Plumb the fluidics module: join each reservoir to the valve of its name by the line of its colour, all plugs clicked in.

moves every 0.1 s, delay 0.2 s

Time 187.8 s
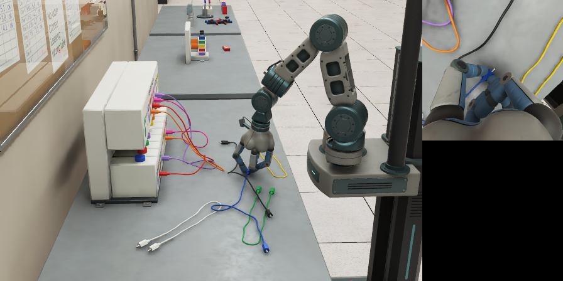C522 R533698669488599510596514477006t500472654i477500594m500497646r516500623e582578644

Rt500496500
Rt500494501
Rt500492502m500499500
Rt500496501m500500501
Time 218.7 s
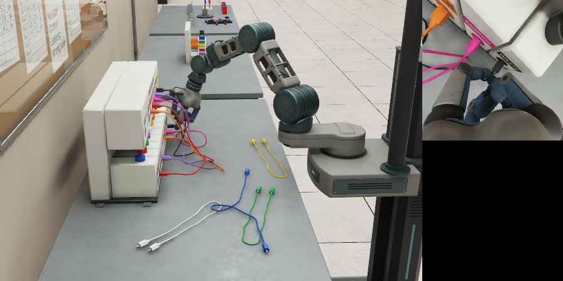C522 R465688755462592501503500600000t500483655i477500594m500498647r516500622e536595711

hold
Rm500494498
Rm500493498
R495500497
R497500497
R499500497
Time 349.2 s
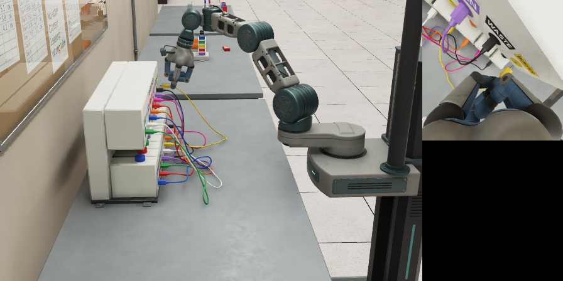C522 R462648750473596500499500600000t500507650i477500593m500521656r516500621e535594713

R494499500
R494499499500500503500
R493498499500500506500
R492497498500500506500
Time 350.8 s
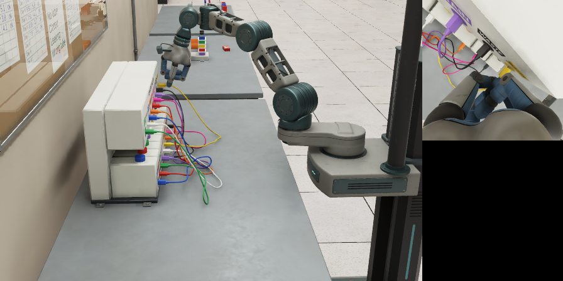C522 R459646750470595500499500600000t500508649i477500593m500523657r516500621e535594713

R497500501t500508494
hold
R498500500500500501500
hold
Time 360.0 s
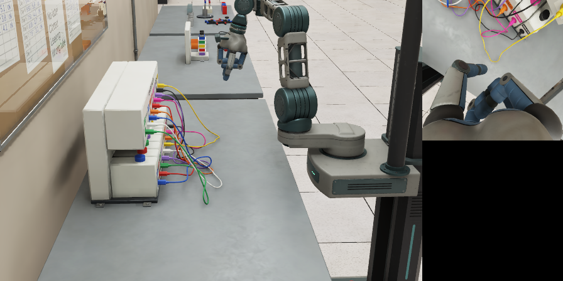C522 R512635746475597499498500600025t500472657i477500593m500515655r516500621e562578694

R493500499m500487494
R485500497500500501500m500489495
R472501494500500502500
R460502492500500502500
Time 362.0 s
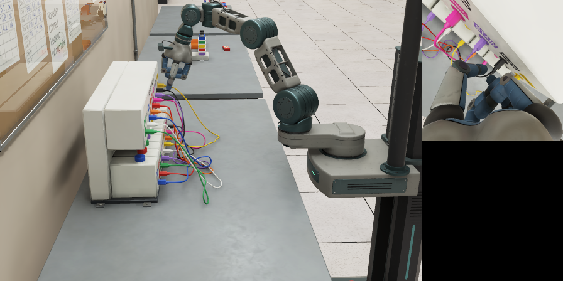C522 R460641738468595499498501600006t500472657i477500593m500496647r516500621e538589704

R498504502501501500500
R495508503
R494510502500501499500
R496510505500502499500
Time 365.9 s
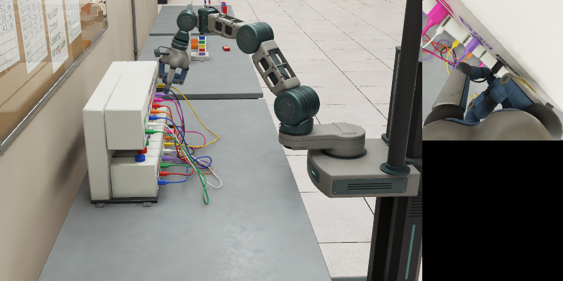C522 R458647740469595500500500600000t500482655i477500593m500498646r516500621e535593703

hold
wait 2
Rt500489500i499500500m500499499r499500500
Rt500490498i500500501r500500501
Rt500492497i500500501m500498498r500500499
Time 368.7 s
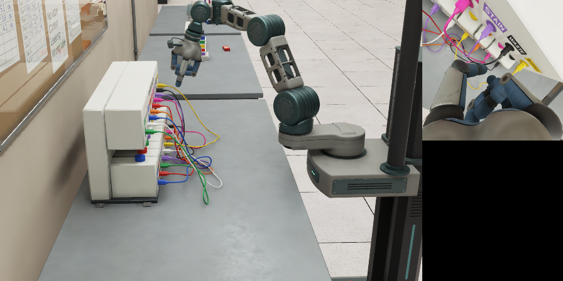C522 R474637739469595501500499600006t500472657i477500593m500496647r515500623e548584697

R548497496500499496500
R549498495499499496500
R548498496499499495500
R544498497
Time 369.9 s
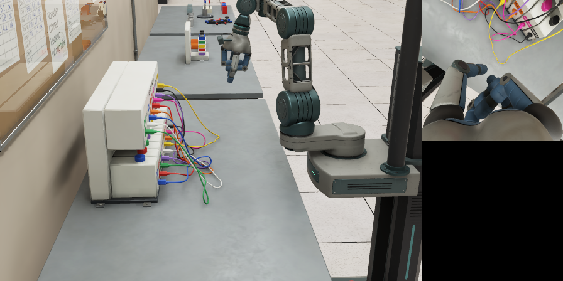C522 R516634735478598500498499600006t500472657i477500593m500496647r515500623e564577681

Rt500475501m500511503
Rt500475500m500513505
Rt500483499m500513504
Rt500490499m500515505
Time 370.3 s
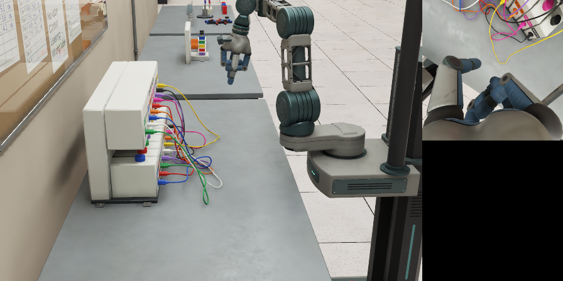C522 R516634735479598500498499600041t500448658i477500593m500507651r515500623e564577682

Rm500515504
Rm500515503
Rm500515503
Rm500515502
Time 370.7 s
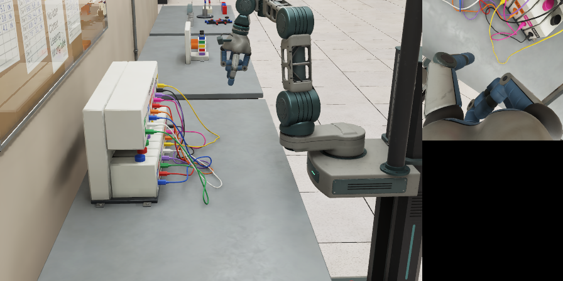C522 R516634735479598500498499600067t500438657i477500593m500524656r515500623e564577682

Rm500515502
Rm500515501
Rm500515500
Rm500515499
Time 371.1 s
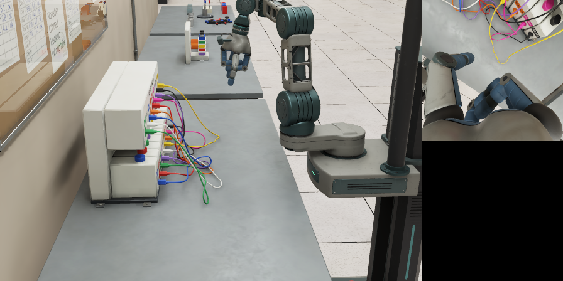C522 R516634735479598500498500600085t500438657i477500593m500541659r515500623e564577682

Rm500515499
Rm500512499
hold
hold
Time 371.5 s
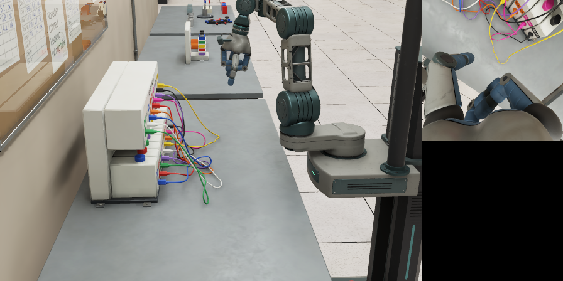C522 R516634735479598500498499600101t500438657i477500593m500558658r515500623e564577682

hold
hold
hold
hold
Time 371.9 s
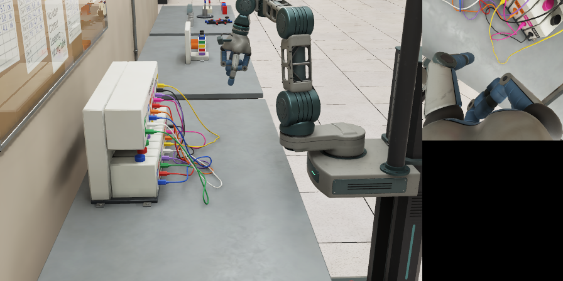C522 R516634735479598500498499600105t500438657i477500593m500562658r515500623e564577682

hold
hold
hold
hold
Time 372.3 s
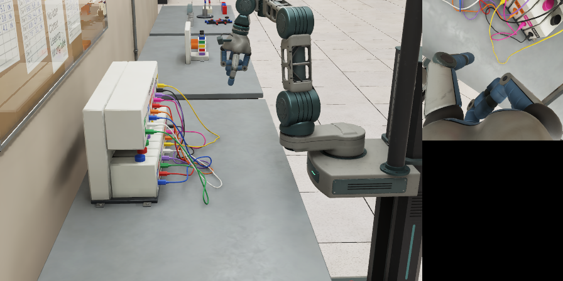C522 R516634735479598500498499600105t500438657i477500593m500562658r515500623e564577682

done
